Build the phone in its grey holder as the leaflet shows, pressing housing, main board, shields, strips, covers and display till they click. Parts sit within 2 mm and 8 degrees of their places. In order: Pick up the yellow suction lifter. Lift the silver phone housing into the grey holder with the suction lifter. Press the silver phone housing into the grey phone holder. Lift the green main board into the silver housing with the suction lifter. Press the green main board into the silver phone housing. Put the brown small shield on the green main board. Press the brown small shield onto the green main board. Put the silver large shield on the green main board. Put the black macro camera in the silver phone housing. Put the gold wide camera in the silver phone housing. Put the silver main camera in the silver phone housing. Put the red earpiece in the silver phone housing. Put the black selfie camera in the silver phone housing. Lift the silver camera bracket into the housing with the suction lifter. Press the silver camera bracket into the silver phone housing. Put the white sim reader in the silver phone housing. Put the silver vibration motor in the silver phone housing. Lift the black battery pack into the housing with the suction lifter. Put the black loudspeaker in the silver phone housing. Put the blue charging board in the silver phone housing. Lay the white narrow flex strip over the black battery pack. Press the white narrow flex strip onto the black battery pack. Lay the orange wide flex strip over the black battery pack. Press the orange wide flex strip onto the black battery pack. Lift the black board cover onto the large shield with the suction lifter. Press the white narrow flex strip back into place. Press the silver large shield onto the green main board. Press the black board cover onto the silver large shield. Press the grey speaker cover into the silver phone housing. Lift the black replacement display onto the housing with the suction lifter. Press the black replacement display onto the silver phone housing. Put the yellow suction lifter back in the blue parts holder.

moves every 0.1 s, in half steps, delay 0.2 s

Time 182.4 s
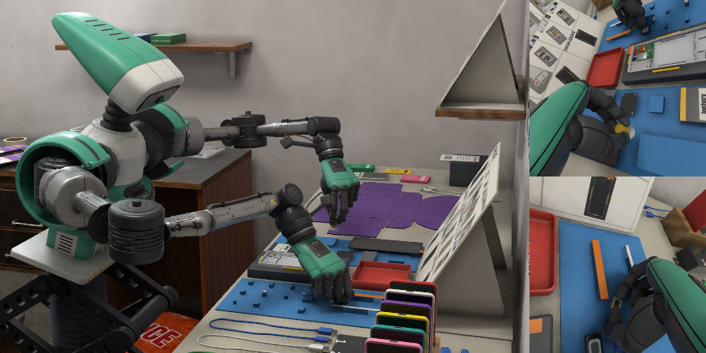C514 R530654596507600505563500422004t518532606i519560608m506544569r490540561l479539556e443602559 L537633674500600500469500595004t514464625i524445625m506444625r490457556l478458551e486600766

R499482498
R499466498
R498456501m500501498r499501498l500501498
R497452505500502500500
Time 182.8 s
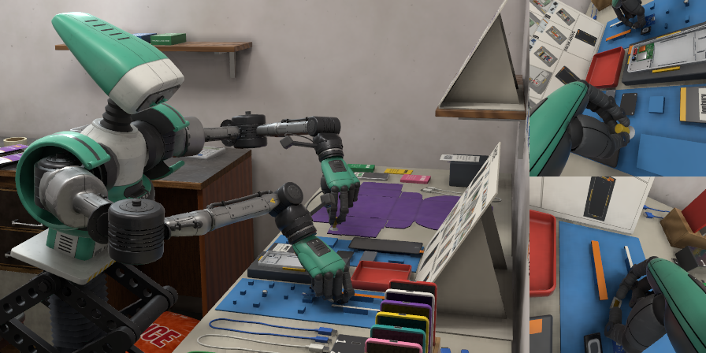C514 R530651595507600505563500422004t518533606i519560608m506544566r490541559l479540554e443601559 L537633674500600500469500595004t514464625i524445625m506444625r490457556l478458551e486600766

R494454513500508500500e510476505
R488462527501514502500
R478478543503524503500
R470492558504532505500
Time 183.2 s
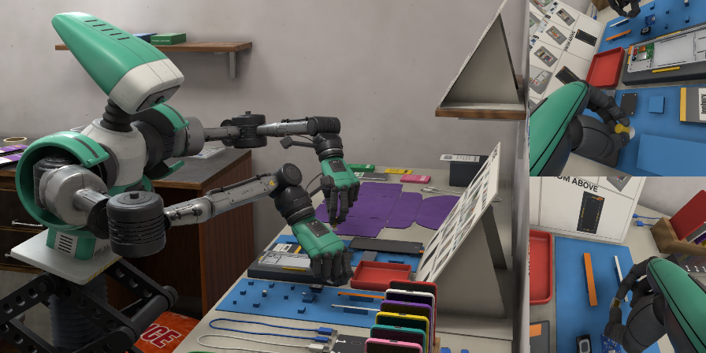C514 R529642597507600505560500420005t518533606i519560608m506545564r490542557l478541552e445597560 L537634674500600500469500595004t514464625i524445625m506444625r490457556l478458551e486601766

R468500563504534505500e540494540 Lt502487496i498506498
R468500565504536505500e539478542
R468500565504536505500e538466547
R468500563502536506500e534464548 Lt501489497m501505498
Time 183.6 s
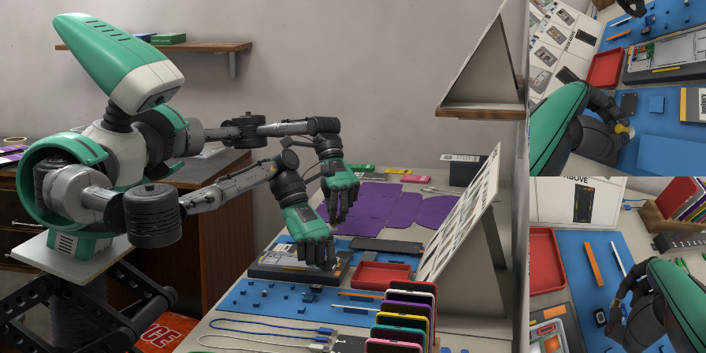C514 R522640609506600507540504408005t518533606i519560608m506545564r490542557l478541552e452594568 L537633674500600500469500595004t515464625i524445626m505444625r490457556l478458551e486601766

R468500563502536506500e533464550 Lt501491497i499506498m501504498l500501501
R468500563504536505500e529464550 Lr500501501
R468500563504536505500e528468554
R468500563504536505500e524468555
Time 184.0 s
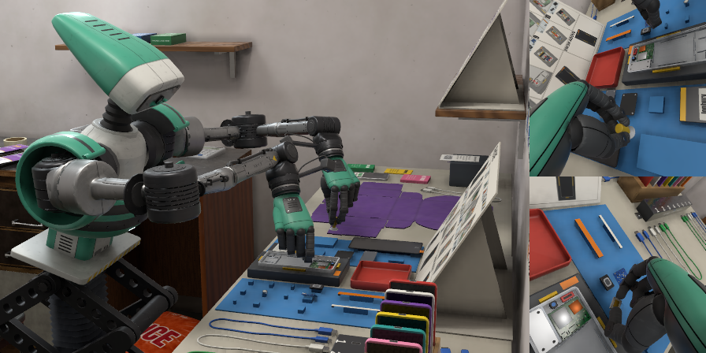C514 R516640622505600507517506402005t518533606i519560608m506545564r490542557l478541552e458589576 L537633674500600500469500595005t515464625i524445626m506444625r490457556l478458551e486601766

R468500563504536505500e520466555
R468500563504534505500e515464554
R467504561504534505500e513470553
R473510553504530505500e509474548
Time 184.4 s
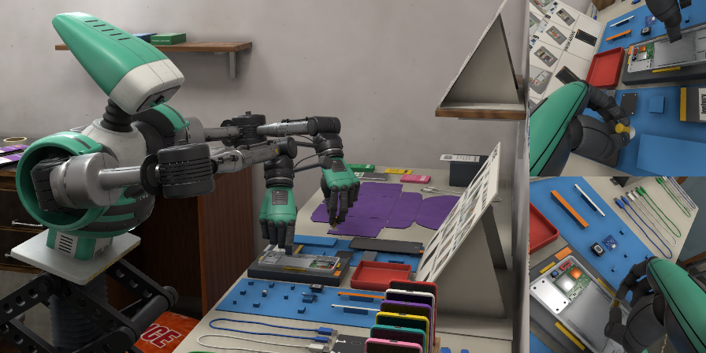C514 R508640637504600508487509401005t518533606i519560608m506545564r490542557l478541552e463579591 L537633674500600500469500595005t515464625i525445626m507444625r490458557l478459551e486601766

R483526533503518503500t499503499i500495498r500501500e507486534
R494536513503508501500e502488518
R499524503e501494508 L500500500
Re499494503
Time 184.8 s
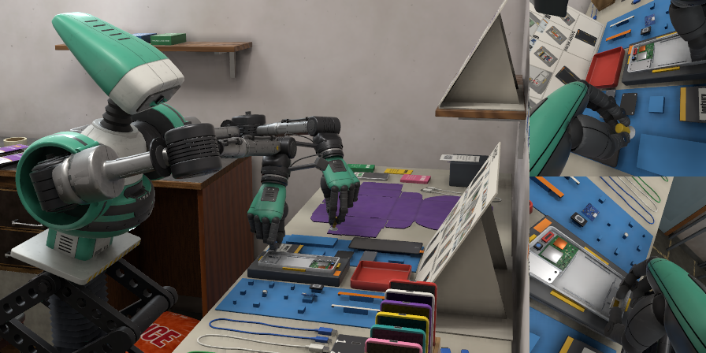C514 R503643646504600509470510405005t518532606i518560608m506545564r490542557l478541552e465576598 L537633674500600500469500595005t515464625i525445626m507444625r490458557l478459551e486601766

hold
hold
R498502501499500498500e496482508
R499502498499500496500e492464515
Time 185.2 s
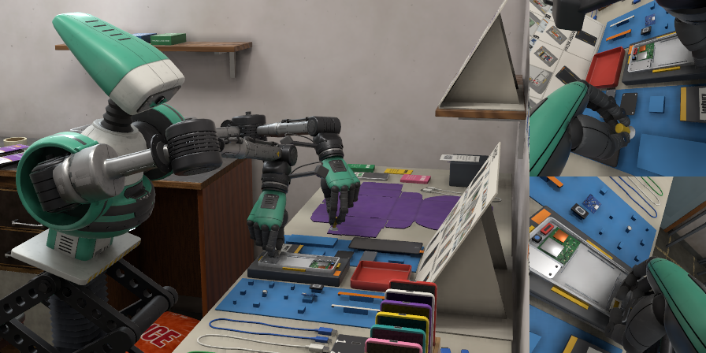C514 R503646646503599510469510406005t517532607i518560608m506545564r490542557l478541552e465575599 L537633674500600500469500595005t515464625i525445626m507444625r490458557l478459551e486601766

R500500500498500494500e490460520
R498498501498500494500e488460521
R498500501499500496500e488464521
R500502500499502496500e490470520
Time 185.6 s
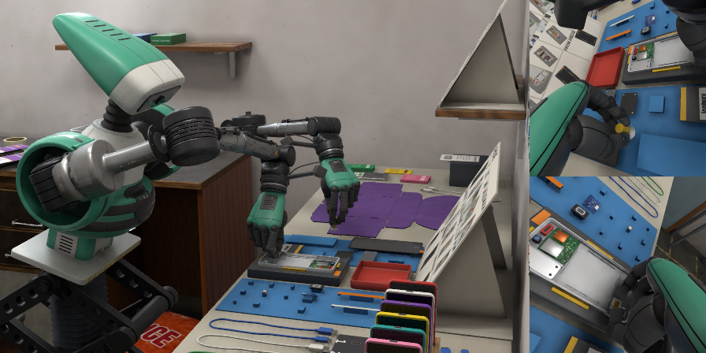C514 R503647646506599509469510406005t517532607i518560608m506545564r490542557l478541552e463569602 L537633674500600500469500595005t515464625i525445626m507444625r490458557l478459551e486600766

R500498500498502494500e488468521
R497500499498500494500e490474520
R497502499e492482515
R500502500499500498500e494486513
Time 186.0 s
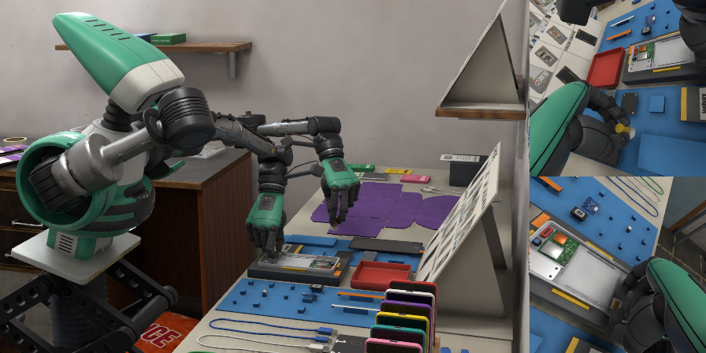C514 R503647646510599508469510406005t517532607i518560608m506545564r490542557l478541552e461561607 L537633674500600500469500595005t515464625i525445626m507444625r490458557l478459551e486600766

R500504500
hold
hold
R499500498 Lt502490498i498505499l501500501
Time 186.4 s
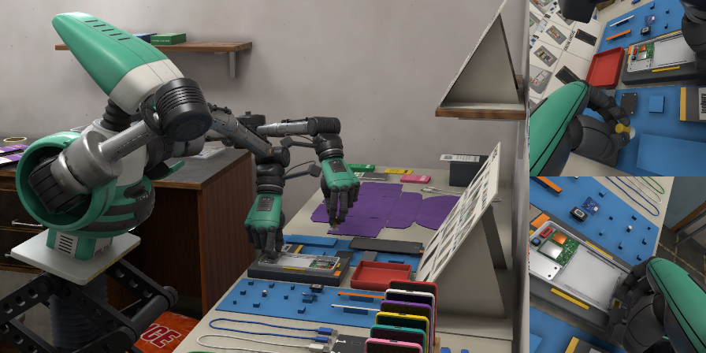C514 R503647646512599507469511406005t517532607i518560608m506545564r490542557l478541552e459559609 L537634674500600500469500595005t515464625i525445626m507444625r490458557l478459551e486601766

hold
R500498500
hold
hold
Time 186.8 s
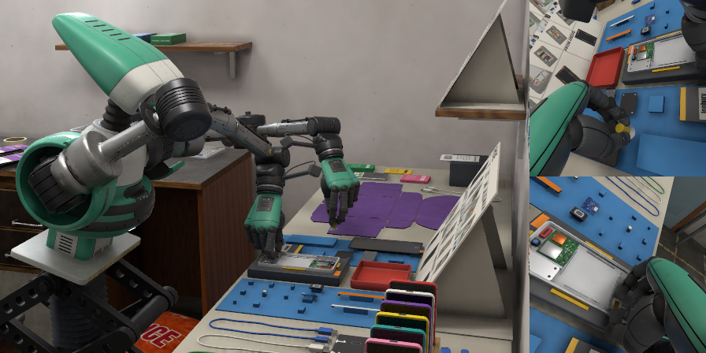C514 R503647646512599507469511406005t517532607i518560608m506545564r490542557l478541552e459559609 L537633674500600500469500595005t516464625i524444626m507443625r490458557l478459552e486601766

hold
Rt500502499i500498499
Rt500500499i500499500
Rt500499500i500501500
Rt500498500i500502500
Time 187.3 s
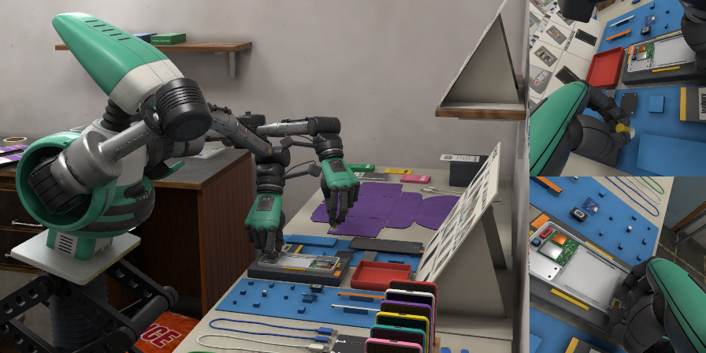C514 R503647646512599507469511406005t517532607i518560608m506545564r490542557l478541552e459559609 L537633674500600500469500595005t516464625i524444626m507443625r490458557l478459552e486601766

Rt500497501i500503500
Rt500497500i499505500m500499504r500499502l500499502
Rm500500506r500499504l500500503
Rm500500506l500500503
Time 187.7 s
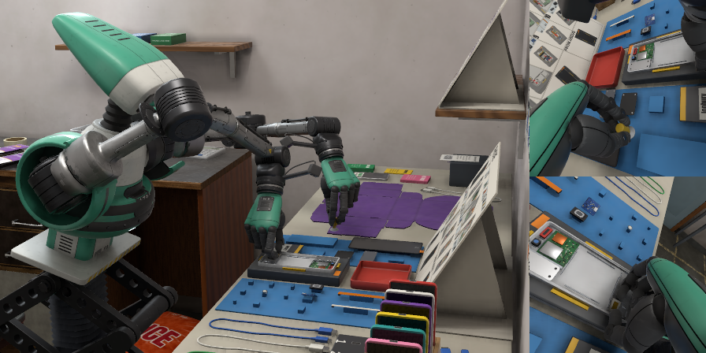C514 R503647646512599507469511406008t517530607i518562608m506545564r490542557l478541552e459559609 L537633674500600500469500595005t516464625i524444626m507443625r490458557l478459552e486601766

Rm500500506l500500503
Rr500500502
Rm500500502r500500502
Rm500500502r500500502l500500502
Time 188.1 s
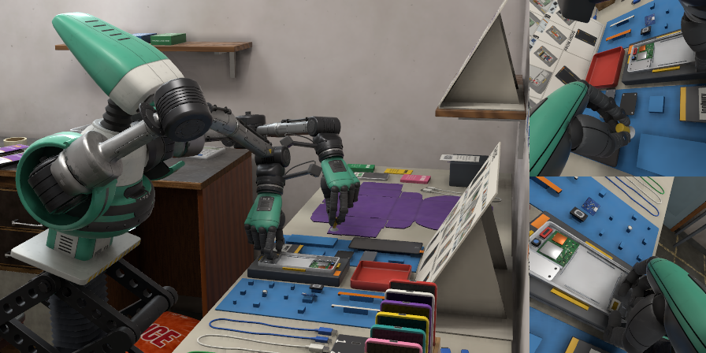C514 R503647646512599507469511406011t517528607i517565608m506544572r490541561l478541556e459559609 L537633674500600500469500595005t516464625i524444626m507443625r490458557l478459552e486601766

R500492500m500500501r500500502
R500480500r500500502e499500490
R499472498500506500500r500500502e492488496
R498476494500518500500l501499501e485472518
R496484489501528502500r500499501e478462536
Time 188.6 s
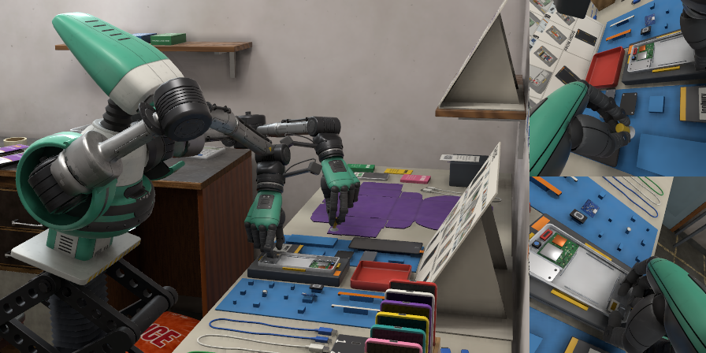C514 R503645646512599507468511406011t517528607i517566608m506544574r490541564l478541558e459558608 L537633674500600500469500595005t516464625i524444626m507443625r490458557l478459552e486601766

R497494484503534501500r500499501e475462546
R496498482503536501500e477468547
R498498482503538501500l501499501e481476544
R499498484503538501500e482482543
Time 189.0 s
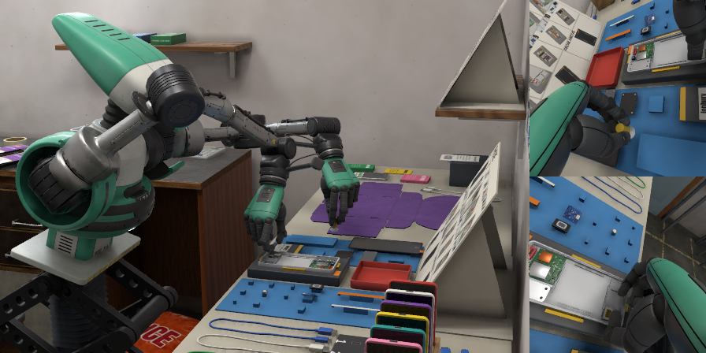C514 R503642644512599506452511413011t517528607i517566608m506544574r490540566l478540559e455551615 L537634674500600500469500595005t516464625i524444626m507443625r490458557l478459552e486601766

R497500484503538501500e488490540
R498498486503530501500e490494526
hold
hold
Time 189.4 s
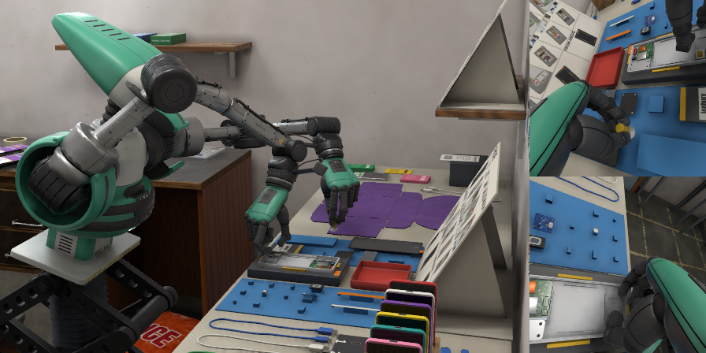C514 R502642640513599504427512432011t517528607i517566608m506544574r490540566l479539560e451547625 L537633674500600500469500595005t516464625i524444626m507443625r490458557l478459552e486601766

hold
hold
hold
Lt500491496
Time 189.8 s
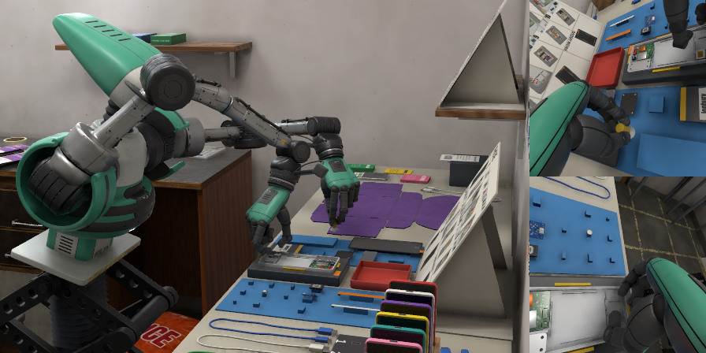C514 R502642639513599504425512435011t517528607i517566608m506544574r490540566l479539560e450547625 L537633674500600500469500595005t516464625i524444626m507443625r490458557l478459552e486601766

R500500500500496500500
R500500500500490500500
R500500500498486501500e502500493
R500500500498484501500
R500502500498484501500e505502488
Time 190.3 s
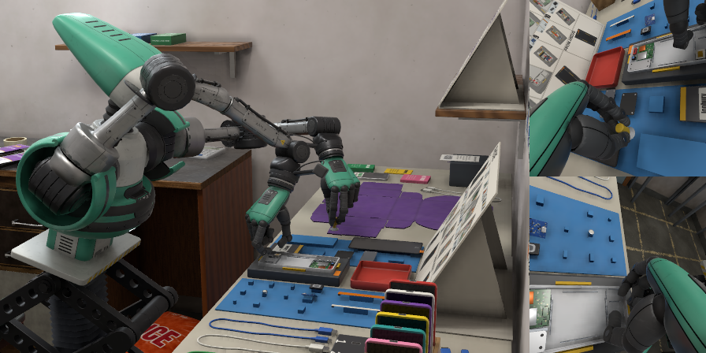C514 R502642639512599504428512432011t517528607i517566608m506544574r490540566l479539560e450547625 L537634674500600500469500595005t515464624i524445626m507444625r490458557l478459552e486601766

R500502500498484501500
R500502500498486501500e504502486
R500500500498484501500
R502500499498484501500e504504486
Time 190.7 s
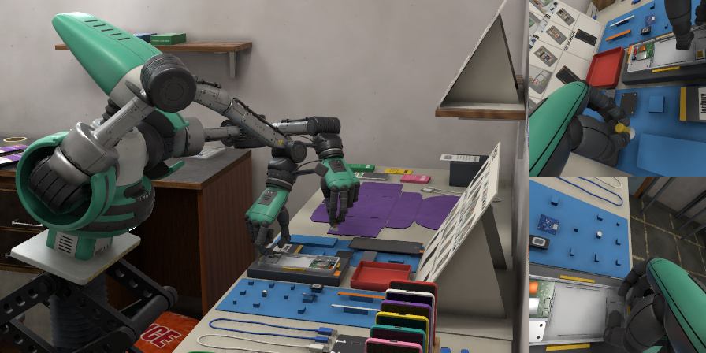C514 R502642639511599504436511424011t517528607i517566608m506544574r490540566l479539560e451547623 L537633674500600500469500595005t515464624i524445626m507444625r490458557l478459552e486601766

R502500499500484500500
R500502500500484500500e503504484
R500500500498484501500
R500502500498486501500e505504488
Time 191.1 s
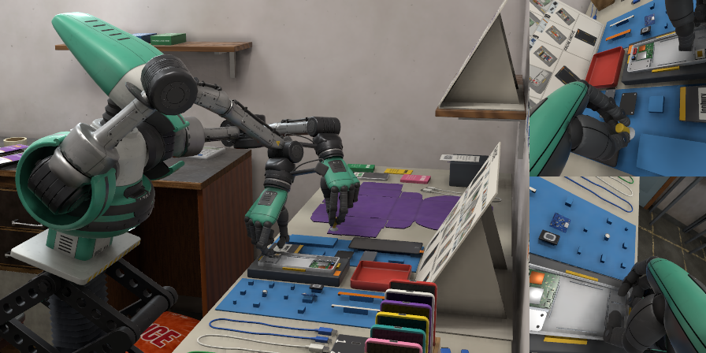C514 R503643639510599505447510416011t517528607i517566608m506544574r490540566l479539560e452548619 L537634674500600500469500595005t515464624i524445626m507444625r490458557l478459552e486601766

R500500500498484501500
R500502500498484501500e504504486
R500502500498484501500
R502500499500484500500e503504482
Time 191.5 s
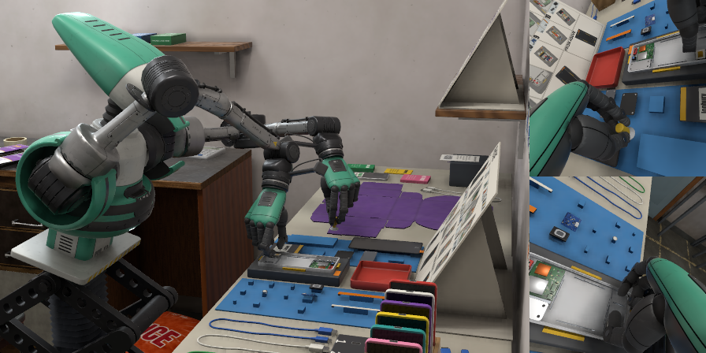C514 R503643639509599505457508410011t517528607i517566608m506544574r490540566l479539560e453549617 L537633674500600500469500595005t515464624i524445626m507444625r490458557l478459552e486601766

R502500499500484500500
R500502500498486501500e504506486
R500500500498486501500
R500500500498484501500e503506484
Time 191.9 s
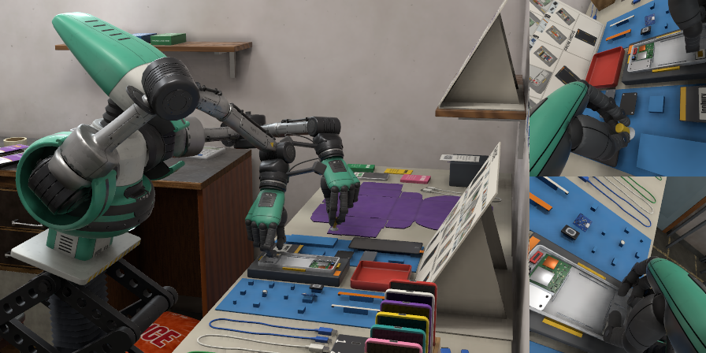C514 R503643639508600505467508406011t517528607i517566608m506544574r490540566l479539560e453549615 L537634674500600500469500595005t515464624i524445626m507444625r490458557l478459552e486601766

R500500500498484501500
R500502500498484501500e505508484
R502500499498484501500
R500502500500484500500e503506484
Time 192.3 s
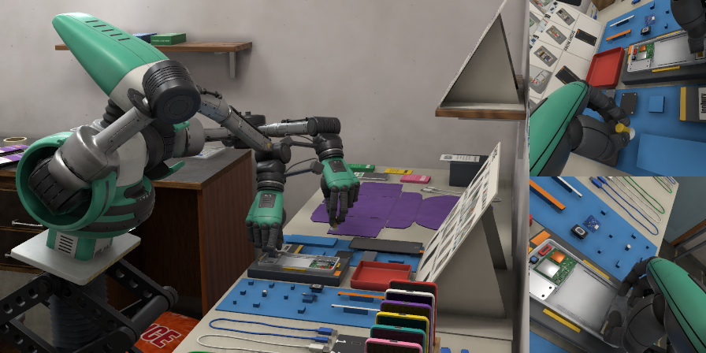C514 R503644639507600505478506403011t517528607i517566608m506544574r490540566l479539560e454550612 L537634674500600500469500595005t515464624i524445626m507444625r490458557l478459552e486601766

R500502500500484500500
R500502500498484501500e503508484
R500500500498484501500
R500500500498486501500e505510482 Lt501491498i498506497
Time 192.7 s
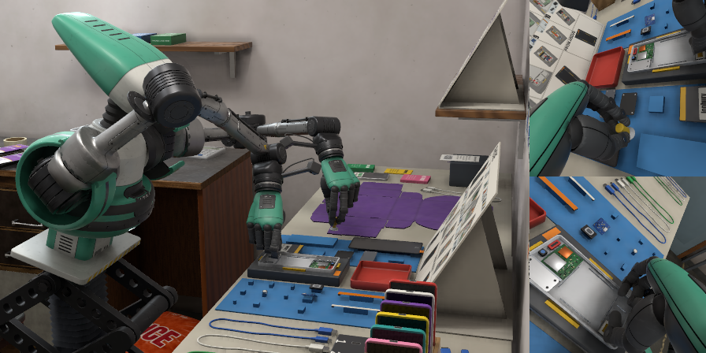C514 R504644639506600505490505401011t517528607i517566608m506544574r490540566l479539560e455552609 L537633674500600500469500595005t515464624i524445626m507444625r490458557l478459552e486601766

R502500499498484501500
R500502500500484500500e503510484
R500502500500484500500
R502500499498484501500e503510484
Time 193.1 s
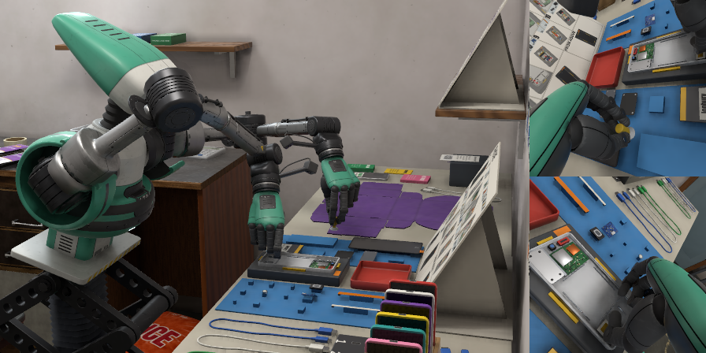C514 R504644639505600504502504400011t517528607i517566608m506544574r490540566l479539560e455553605 L537633674500600500469500595005t515464625i524445626m507444625r490458557l478459552e486600766

R501500502498484501500
R500502500498484501500e505512482
R500500500498486501500 Lt501490497l500500499
R500500500500486500500e503512482
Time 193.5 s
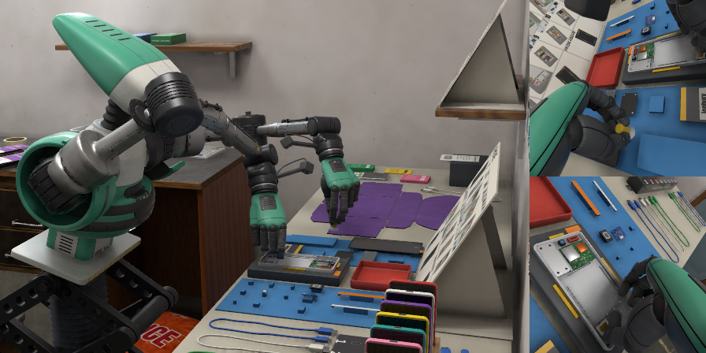C514 R504645639504600504514503401011t517528607i517566608m506544574r490540566l479539560e456555602 L537633674500600500469500595005t515464625i524445626m507444625r490458557l478459552e486601766

R500502500500484500500 Lt501489497m499505498
R502502499498484501500e501510483 Lr499499499
R500500500498484501500e503514482
R500500500498484501500 Lm500506498
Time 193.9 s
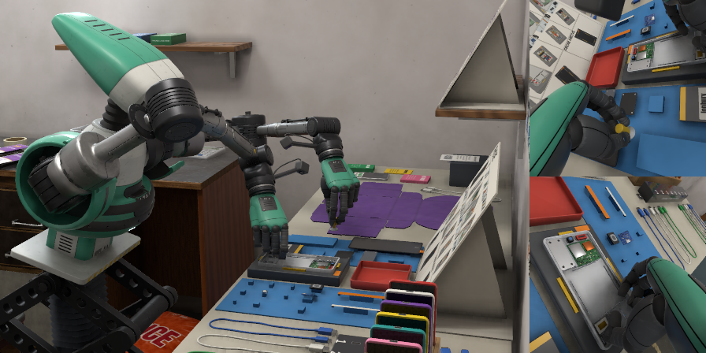C514 R504645639503600503525502403011t517528607i517566608m506544574r490540566l479539560e456557598 L537634674500600500469500595005t515464625i524445626m506444625r490458557l478459551e486601766

R500500500498484501500e501510483
R500502500500484500500
R500502500500484500500e501514485
R502502499498484501500
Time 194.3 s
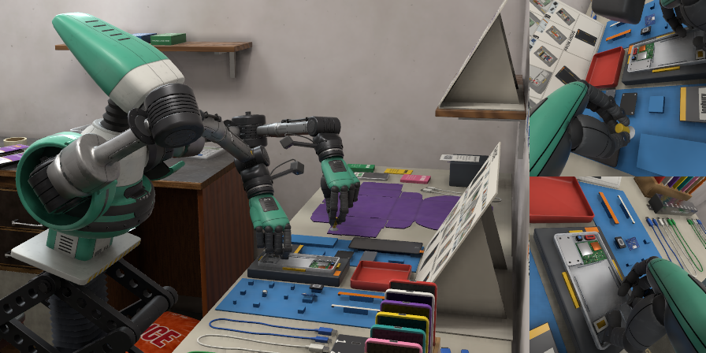C514 R504645639502600502538501407011t517528607i517566608m506544574r490540566l479539560e457560594 L537633674500600500469500595005t515464625i524444626m506444626r489457556l478459551e486600766

R502502499498484501500 Lt501491498m500504498
R503498501500484500500
R498500501500486500500 Lt501491497r500500501
R500500500498486501500 Li499505499l501500501
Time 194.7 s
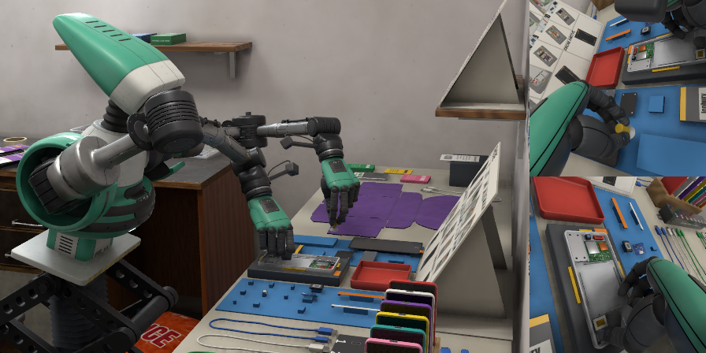C514 R505646639502600501548500412011t517528607i517566608m506544574r490540566l479539560e457561592 L537634674500600500469500595005t515464625i524445626m506444626r489457556l478459551e486601766

R500502500498484501500
R502502499498484501500
R500500500498484501500e499510484
R500500500500484500500
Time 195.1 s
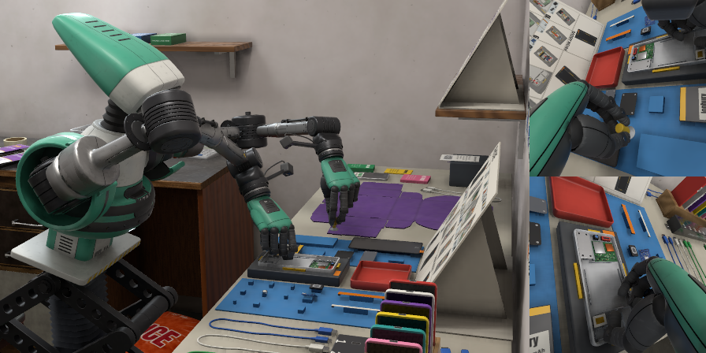C514 R505646639501600501557500418011t517528607i517566608m506544574r490540566l479539560e456561590 L537633674500600500469500595005t515464625i524444626m506444625r490457557l478459552e486601766

R500502500500486500500e500516479
R500502500498490501500
hold
R500500500500498500500
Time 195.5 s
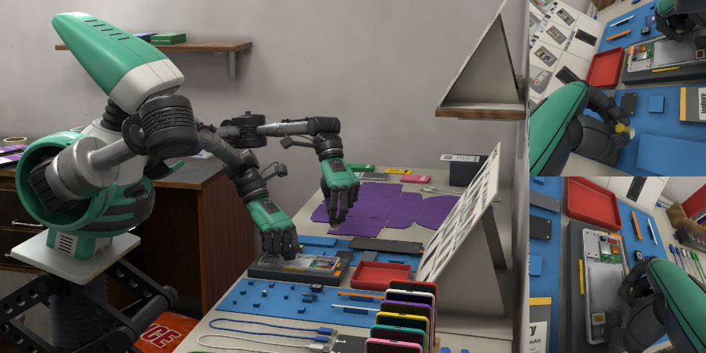C514 R505646639501600500566500425011t517528607i517566608m506544574r490540566l479539560e456563587 L537633674500600500469500595005t515464625i524444626m506444625r490457557l479459552e486600766

R500498500
hold
R498500501
R499506503
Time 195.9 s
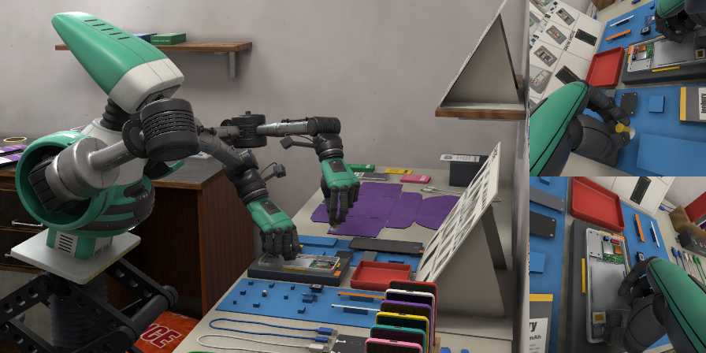C514 R505646639500600500568499427011t517528607i517566608m506544574r490540566l479539560e456564586 L537634674500600500469500595005t515464625i524444626m506444625r490457557l479459552e486600766

R500508506
R502504506
R501500504
hold
